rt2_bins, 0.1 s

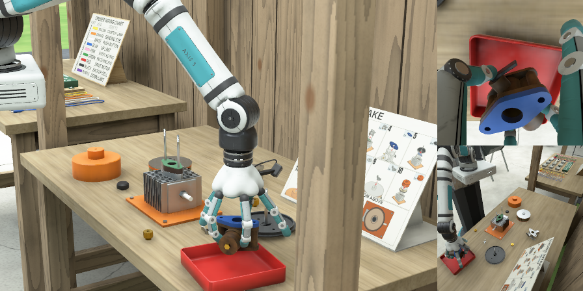R 507 -429 824, 0 0 -100, -66 -75 0, 70, tips 0 -41 146, 96 -32 142, 26 36 147, -26 36 147, -89 -29 145. Base. Camera 31 -1671 1395, 32 91 -28, 94 -33 0

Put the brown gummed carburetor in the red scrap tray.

0 129 129 120 128 128 128 166 128 128 128 128 128 128 128 128 128 128 128 128 128 128 128 128 128 128
